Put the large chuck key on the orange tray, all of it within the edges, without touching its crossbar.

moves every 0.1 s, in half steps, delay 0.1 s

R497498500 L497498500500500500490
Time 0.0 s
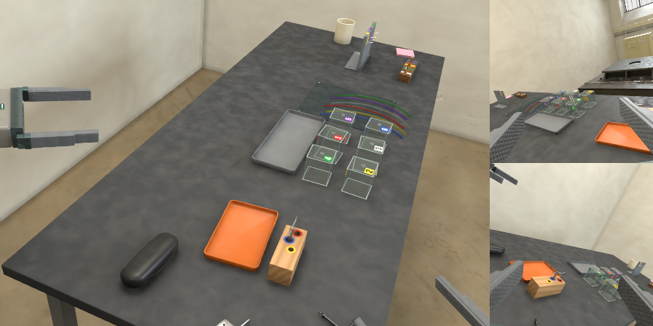C535 R569641366464507593588469536128e529681271 L435628462594507535534512407128e328695424

L510504498499500504500
L529512494495502512490
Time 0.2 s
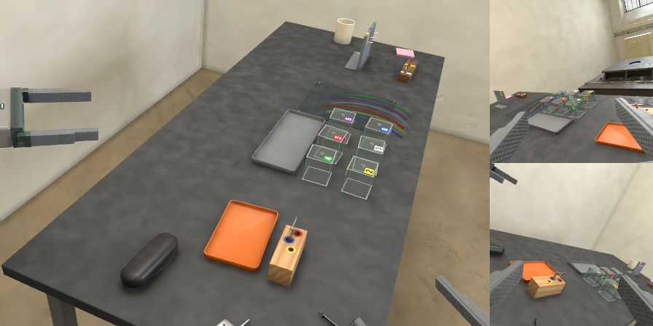C535 R568641366464507593588469536128e529681271 L435628462593508535534512407118e329695425

L560524490491504522500
R499498499 L584534487488506532489
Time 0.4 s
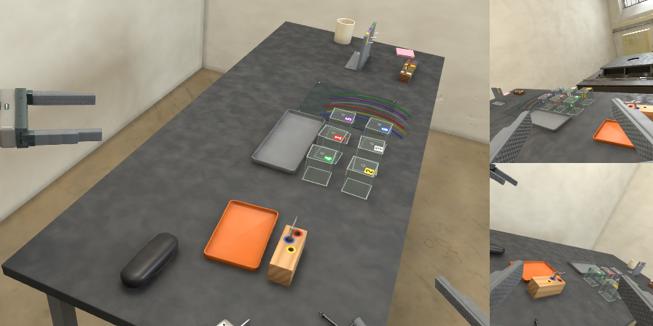C535 R568641366464507593588469536128e529681271 L440630462593513534532512406108e333693428

L603542485484508539500
L610546483483508543490
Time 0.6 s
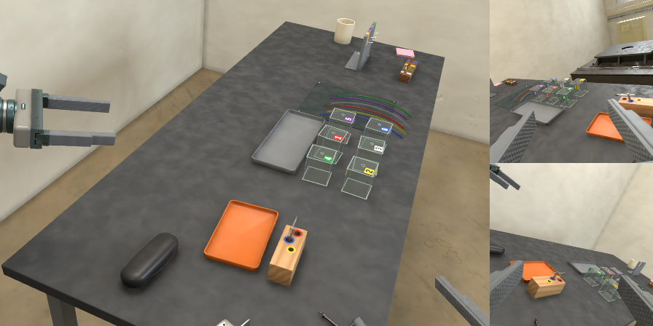C535 R569641366464507593588469536128e529681271 L448634461592524531529511405097e342689435

R497496497 L611548481483508543500
L612548480484508545490
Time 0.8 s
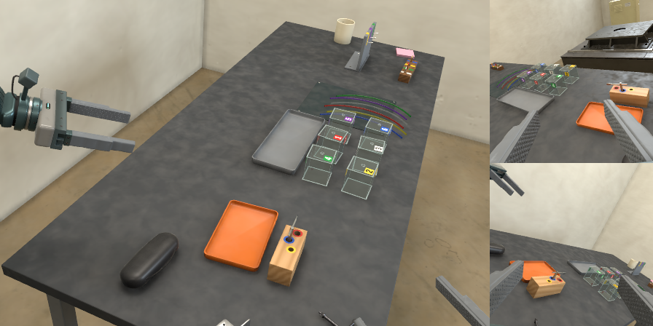C535 R569641366464507593588469536128e529681271 L456637460590534528526509404087e347687438

L612546480484510545500
L615546480485512543490
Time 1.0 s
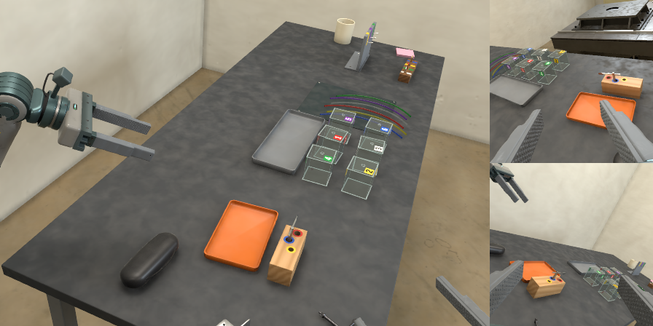C535 R569641366464507593588469536128e529681270 L466641458585547524523508403077e358681443

L616546478487514542500e633434520
L618546477488516540490e629436509
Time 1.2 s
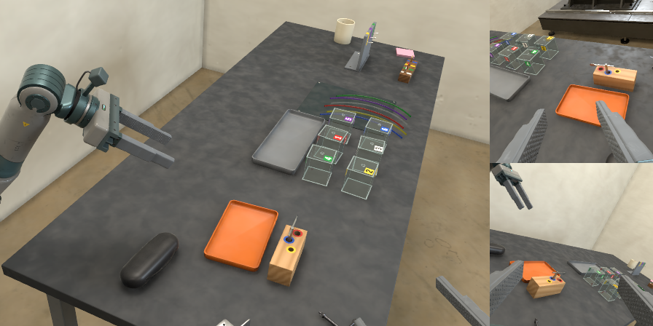C535 R569641366464507593588469536128e529681270 L478647456578561517517505402067e374672447

L619544475488520537500e626434500
L621544477491522535489e619432494
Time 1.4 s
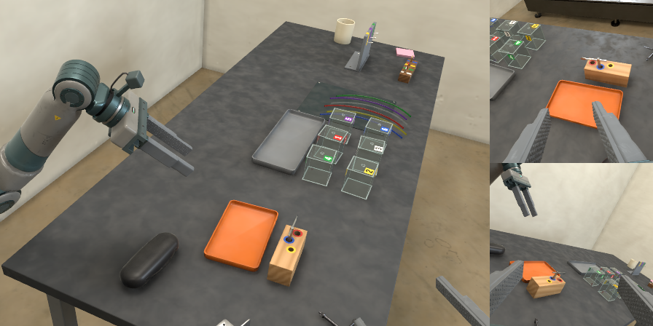C535 R569641366464507593588469536128e529681270 L489650454571570511511503401057e385667448

L621544477493528532500e614434487
L622542478496532526490
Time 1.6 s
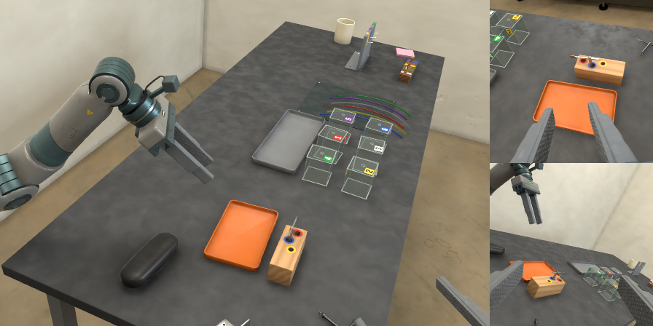C535 R569641366464507593588469536128e529681270 L497654453566575505506502400046e390664448

L621542477497536521500
L619542478498538517500
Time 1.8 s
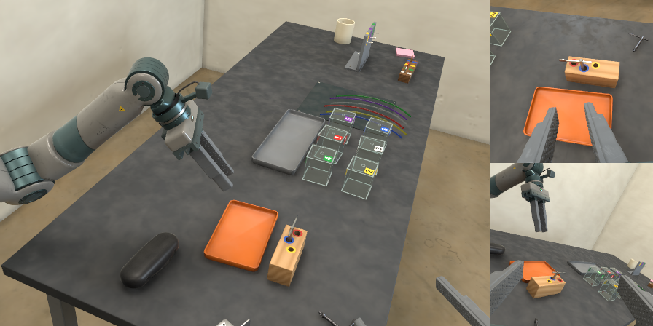C535 R569641366464507593588469536128e529681270 L507657451559581498496501400036e399658446

L609548477499538513500
L598554481501536511500
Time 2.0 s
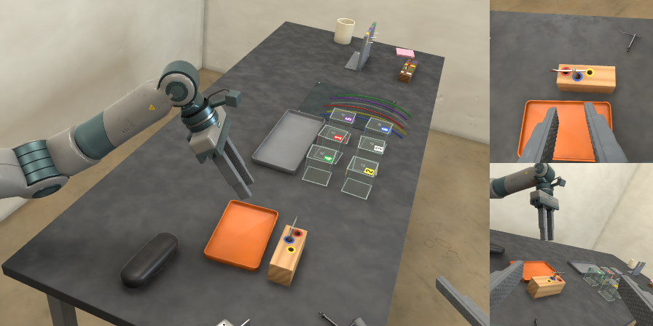C535 R569641366464507593588469536128e529681270 L517661450554584491485499401036e408652444

L576558485500532508500
L552556487500524506500
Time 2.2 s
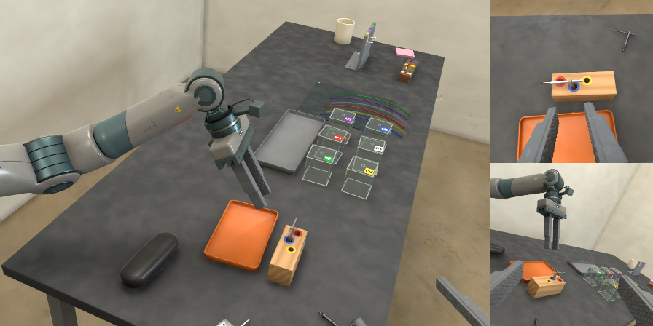C535 R569641366464507593588469536128e529681270 L526666448549586485474498403036e416646442

L526542491500516503500
L510524495
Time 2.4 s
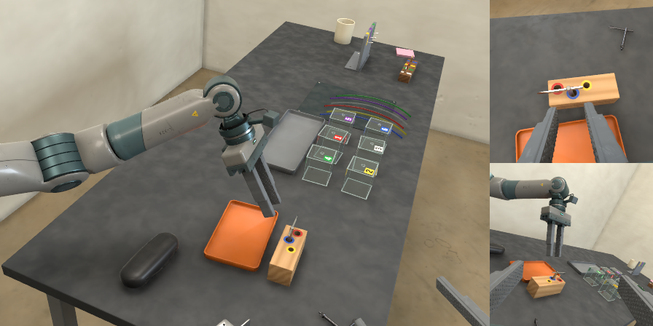C535 R569641366464507593588469536128e529681270 L530672447545587481467497406036e422642438

hold
hold
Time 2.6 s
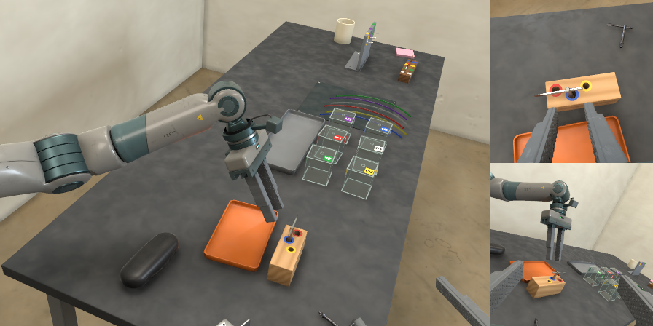C535 R569641366464507593588469536128e529681270 L531673447545587481465497406036e423642437

hold
R497498500
hold
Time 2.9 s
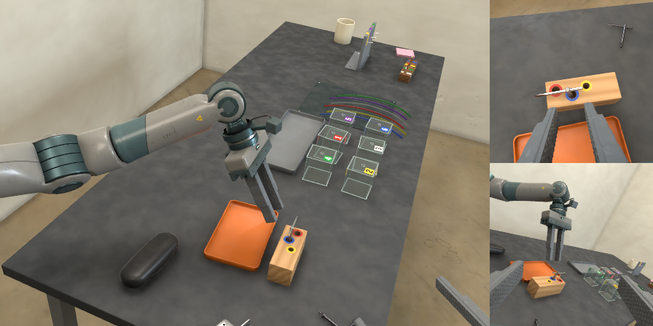C535 R569641366464507593588469536128e529681270 L531673447545587481465497406036e423642437

hold
L494496500
hold
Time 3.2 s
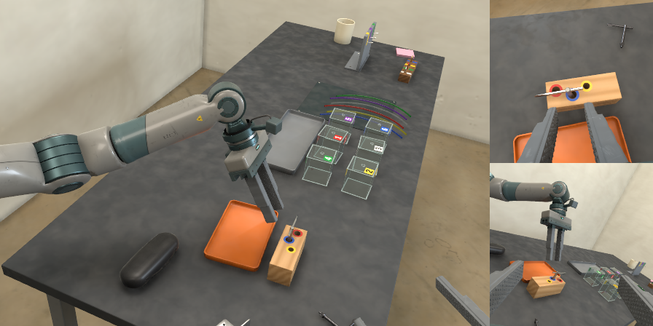C535 R569641366464507593588469536128e529681270 L531673447545587481465497406036e422642437

L496496499
hold
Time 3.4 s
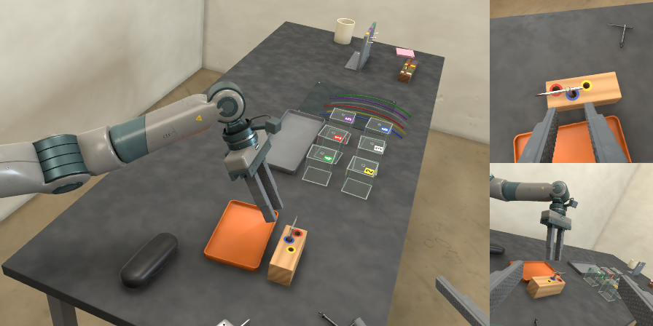C535 R569641366464507593588469536128e529681270 L531673447545587481465497406036e422642438

hold
L501512496500500500494e509508487
L508528494500500500487
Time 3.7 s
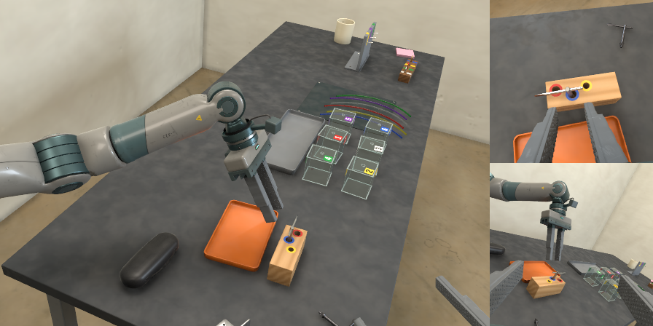C535 R569641366464507593588469536128e529681270 L531673447545587481465497406035e422642437

L514542491
L518544489500498500494
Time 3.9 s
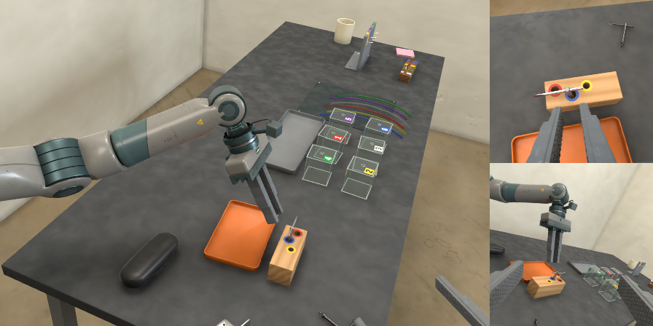C535 R569641366464507593588469536128e529681270 L532677446545587481465497406023e424644436

L519538488
L518530489
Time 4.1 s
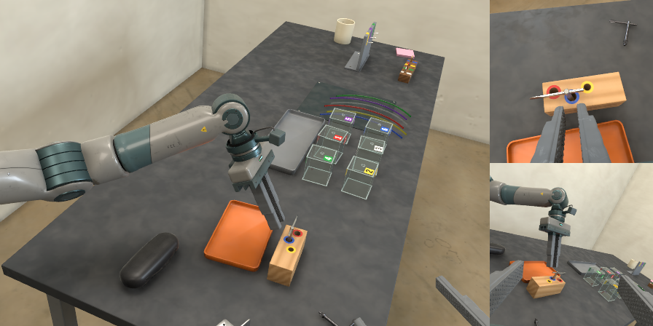C535 R569641366464507593588469536128e529681270 L534680445545587481466497406017e424645435

L516520491
L514514491
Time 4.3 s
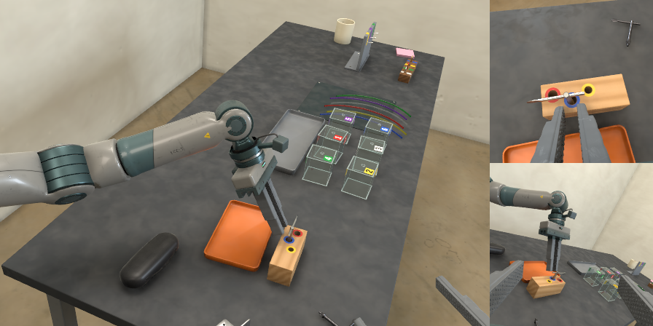C535 R569641366464507593588469536128e529681270 L536683444545587481466497406017e426645433

L512508492
L508504494
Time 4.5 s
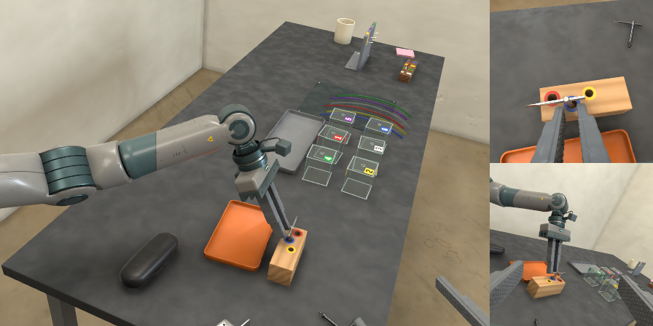C535 R569641366464507593588469536128e529681270 L537684444545587481466497406017e426645432

hold
hold
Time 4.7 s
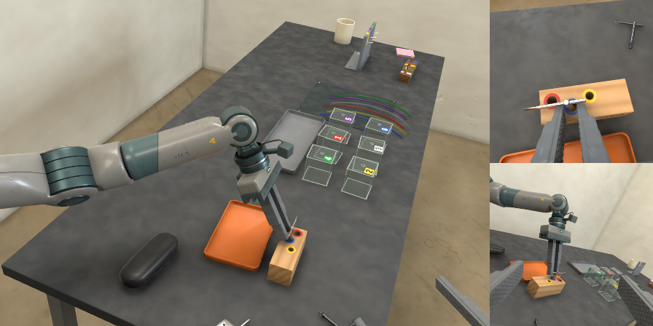C535 R569641366464507593588469536128e529681270 L538685443545587481466497406017e428644431

hold
L497498500
L497500500
hold
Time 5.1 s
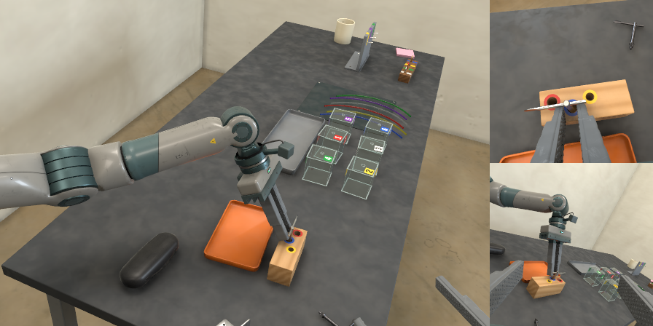C535 R569641366464507593588469536128e529681270 L538685444545587481466497406017e428644431

hold
L497498497499500499495
hold
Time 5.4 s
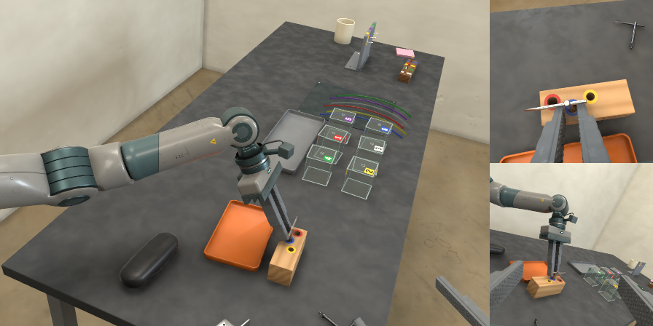C535 R569641366464507593588469536128e529681270 L538685444545587481466497406017e428644431

L496498499500500500495
L496498499501500499497
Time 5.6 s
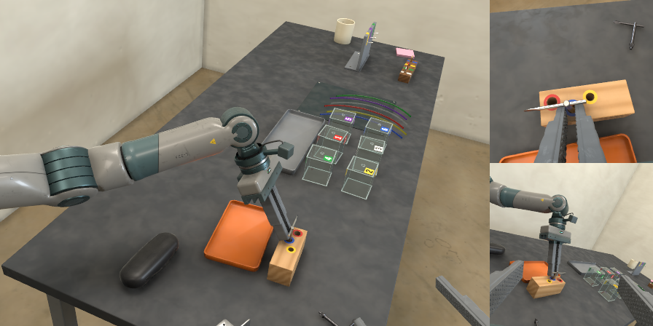C535 R569641366464507593588469536128e529681270 L538685443546587481466497406012e428645431

L496498499501500499497
hold
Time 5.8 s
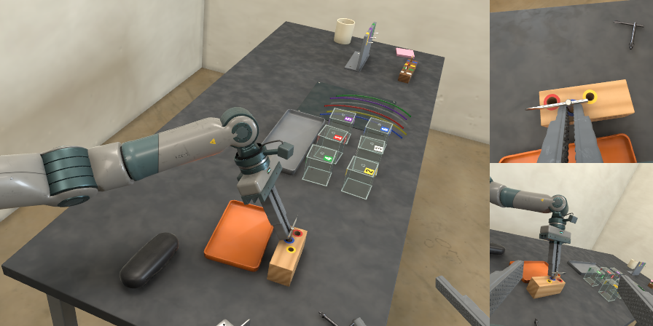C535 R569641366464507593588469536128e529681270 L538685443546587481466497406007e427645431

L497496500500500500497
hold
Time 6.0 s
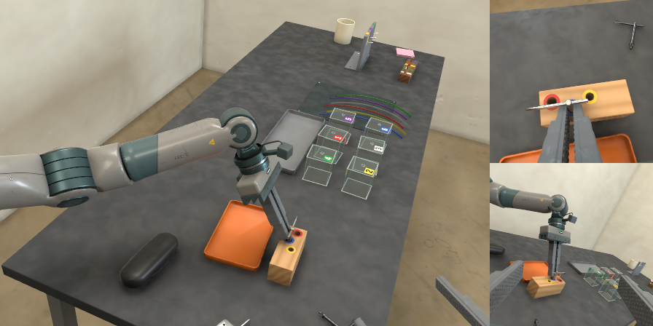C535 R569641366464507593588469536128e529681270 L538685443546587481466498406006e427645431

hold
hold
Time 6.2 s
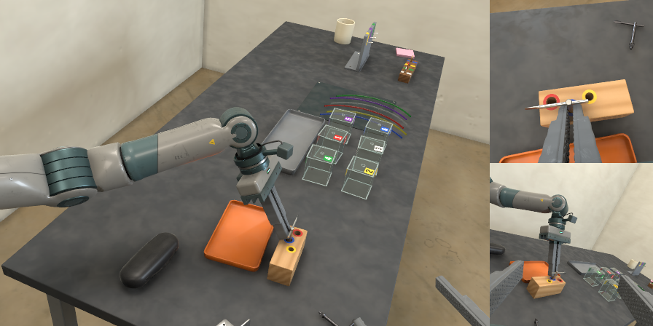C535 R569641366464507593588469536128e529681270 L538685444546587481466497406006e427645431

L497482497
L497468497
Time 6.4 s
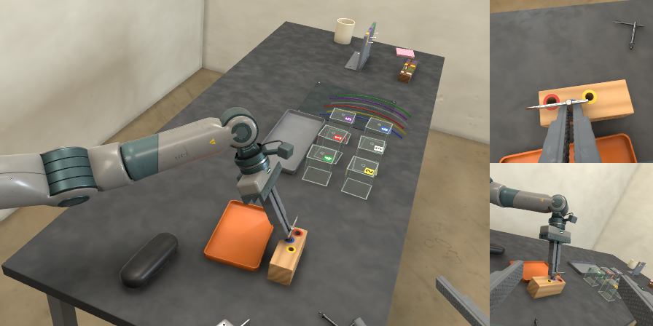C535 R569641366464507593588469536128e529681270 L538685444546587481466497406006e427645431

L496456499
L497452500
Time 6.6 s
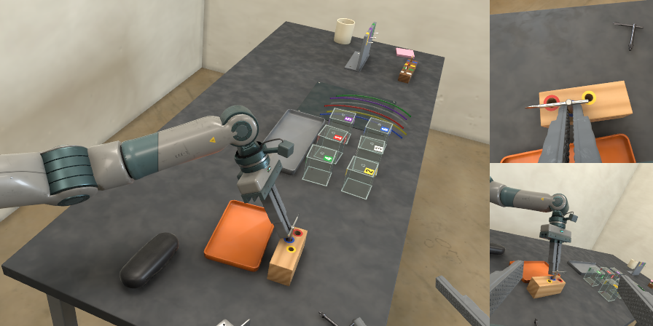C535 R569641366464507593588469536128e529681270 L538683443546587481466497406006e427644432

L497450500
L496450499
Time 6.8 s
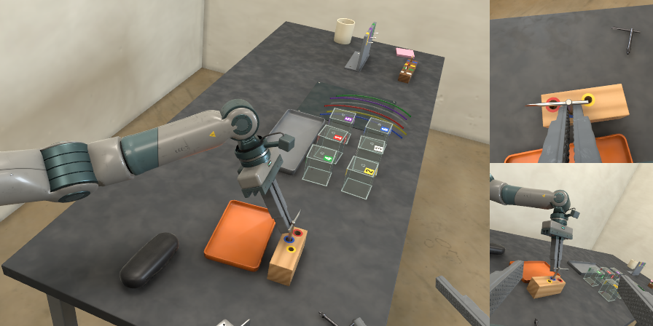C535 R569641366464507593588469536128e529681270 L538679443546587481466497406006e428642432

L496446499
L492444500
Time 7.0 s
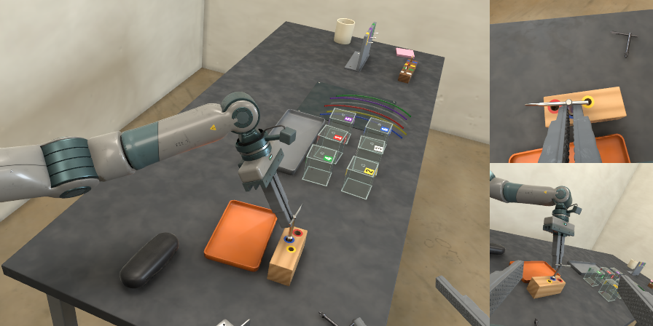C535 R569641366464507593588469536128e529681270 L538674443546587481466498406006e428639433

L474446509502500504500e503472508
L450452517505502510500e492478517
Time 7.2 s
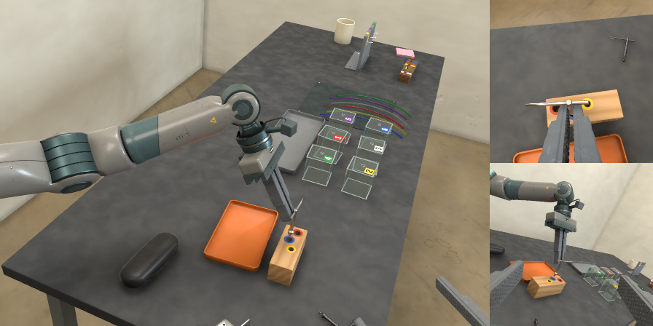C535 R569641366464507593588469536128e529681270 L538671444546587481466498406006e428638434

L418468531508502518500e477486528
L392488540511500523500e460500539
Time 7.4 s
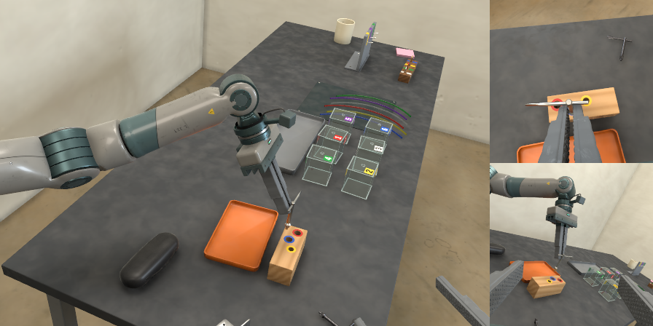C535 R569641366464507593588469536128e529681270 L535667445544588482466498406006e427636435

L378508543511500526500e451510542
L376524545513500528500
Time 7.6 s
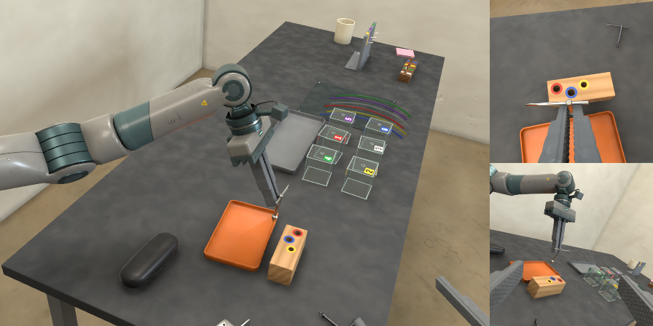C535 R569641366464507593588469536128e529681270 L524665449537592486466499406006e422637440

L390546538511500526500e448514540
L412564532510502525500e456512531
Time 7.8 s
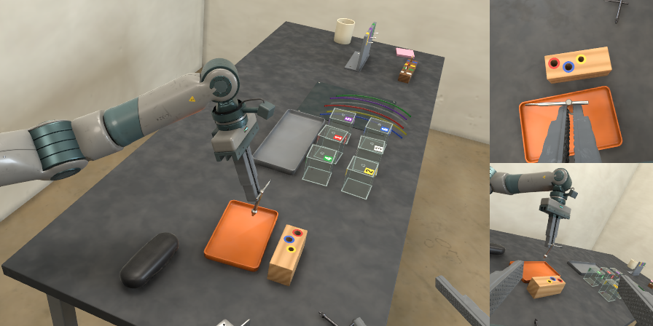C535 R568641366464507593588469536128e529681270 L516667452532594488466500406006e419638442

L443570519505502518500e471516517
L467560510503500511500
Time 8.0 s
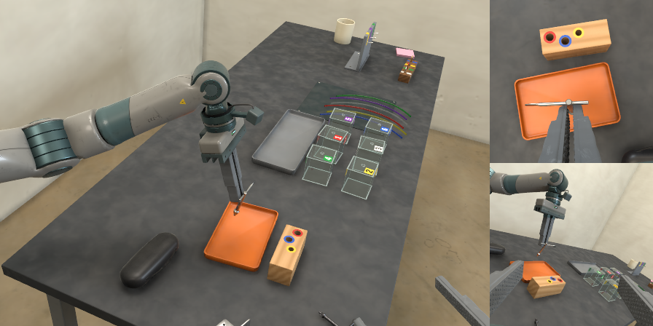C535 R568641366464507593588469536128e529681270 L507673455523597492466500406006e413640446

L485538502
hold
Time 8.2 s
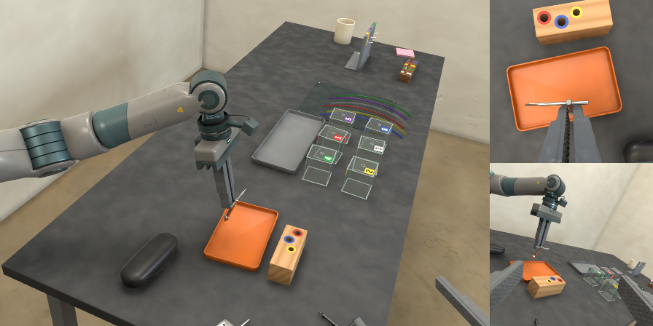C535 R569641366464507593588469536128e529682270 L505677456521598492466500406006e412641446

hold
hold
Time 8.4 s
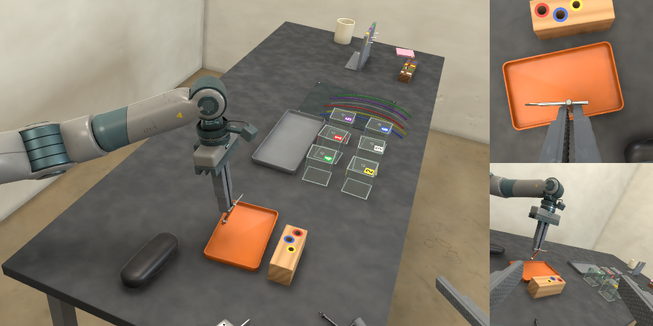C535 R569641366464507593588469536128e529682270 L505680456520598493466500406007e412642446

hold
L500512497
L501526496501500501500
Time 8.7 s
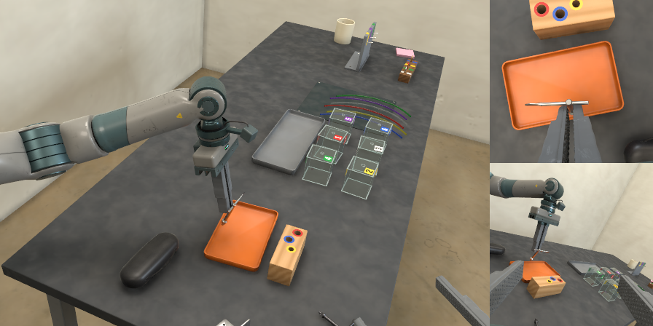C535 R569641366464507593588469536128e529682270 L505680456520598493466500406007e412642446

L507532493
L514528491500500500500
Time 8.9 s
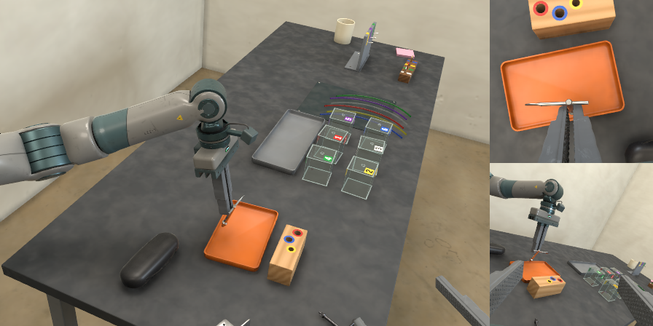C535 R569641366464507593588469536128e529682270 L505683456520598493466500406007e412643445

L521522489
L526520489498500496500
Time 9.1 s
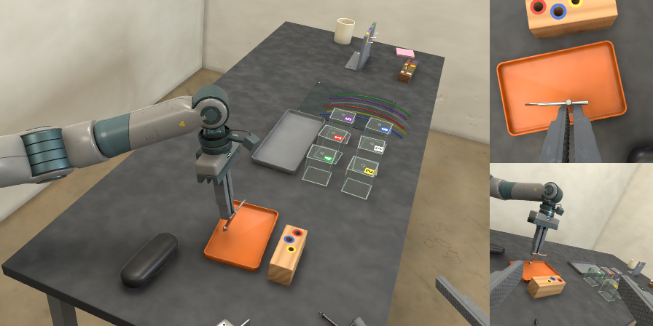C535 R569641366464507593588469536128e529682270 L507685455519598493466500406007e414644444

L528520487
L526524489498500496500
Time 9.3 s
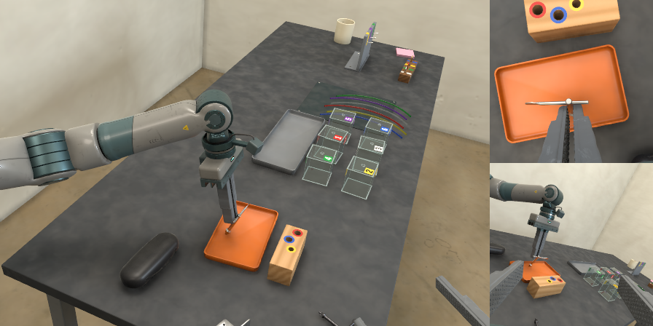C535 R569641366464507593588469536128e529682270 L509686454520598493466500406007e414644444

L523528489498500496500
L521530492500500494500
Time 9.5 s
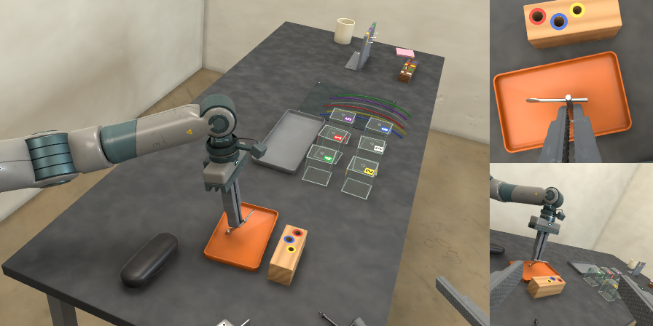C535 R569641366464507593588469536128e529682270 L511688453521597492466500406007e416644442

L516530491500500494500
L512530492500500494500
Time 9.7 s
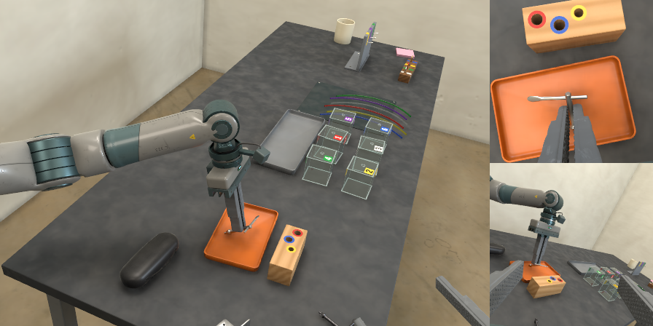C535 R569641366464507593588469536128e529682270 L513691453522597492466500406007e417645441

L510528495497500495500
L505524497
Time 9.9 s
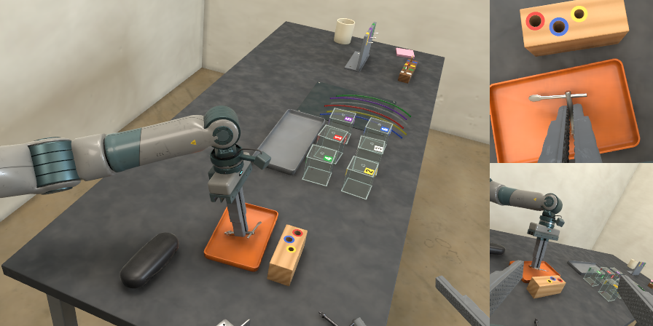C535 R569641366464507593588469536128e529682270 L515694452524597492466500406007e417647440

L503518497498500496500
hold
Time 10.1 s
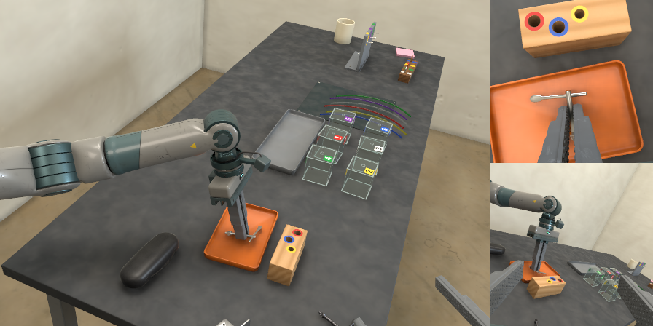C535 R568641366464507593588469536128e529681270 L515695452525597491466500406007e417647440

hold
hold
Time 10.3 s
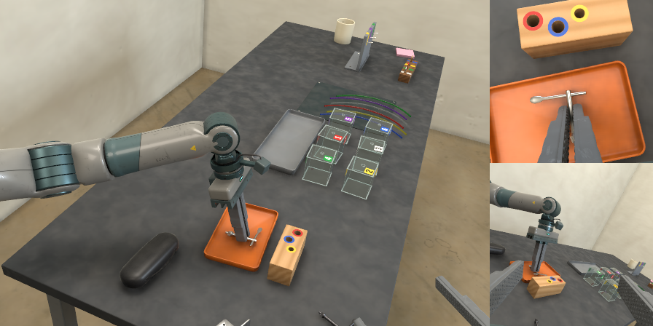C535 R569641366464507593588469536128e529682270 L516696452525596491466500406007e417648440

hold
L497498500
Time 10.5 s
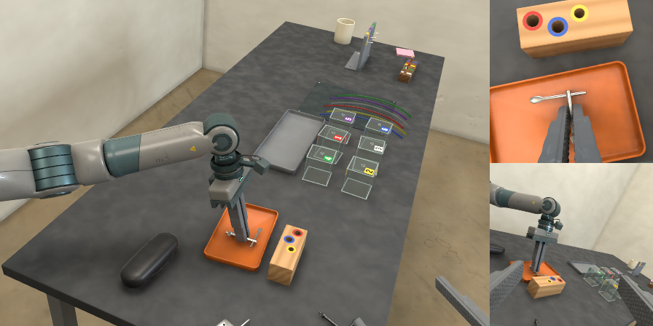C535 R569641366464507593588469536128e529682270 L516697451525596491466500406007e417648440

hold
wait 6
L497498500500500500521
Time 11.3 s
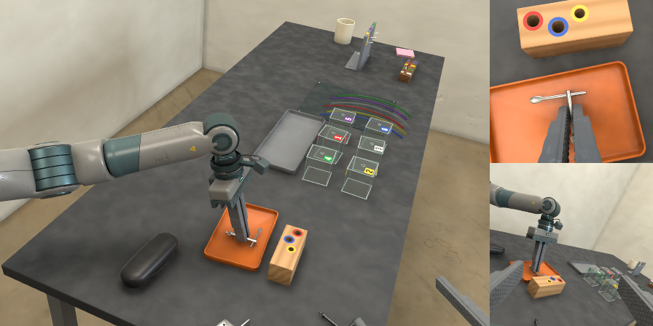C535 R569641366464507593588469536128e529682270 L516697452526596491466500406007e417648440

hold
hold
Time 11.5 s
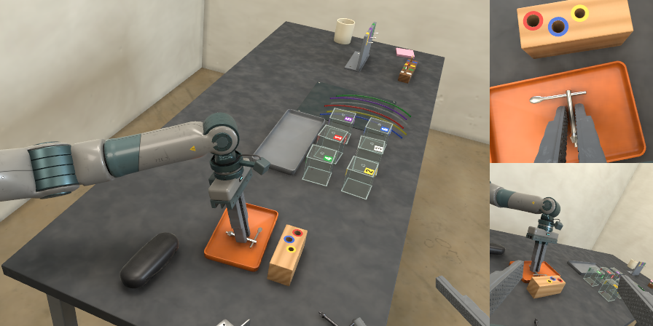C535 R569641366464507593588469536128e529682270 L516697452526596491466500406026e417648440

L497496497
L497492497
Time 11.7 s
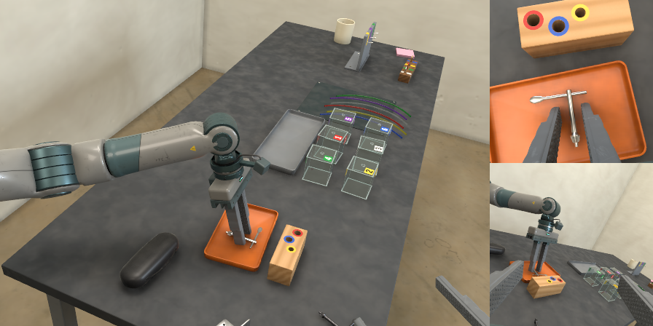C535 R569641366464507593588469536128e529682270 L516697452525596491466500406028e417648440

L496478499
L496458502
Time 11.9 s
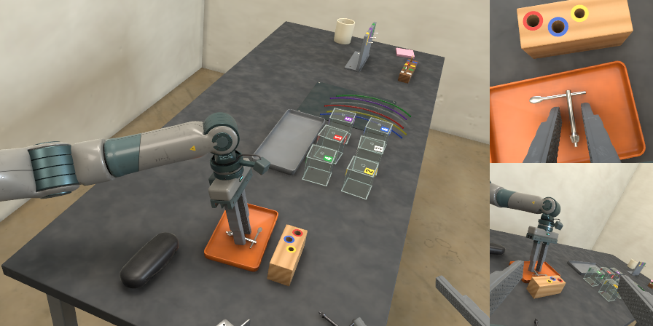C535 R569641366464507593588469536128e529682270 L516696451525596491466500406028e417648440

L493432502
L490412502
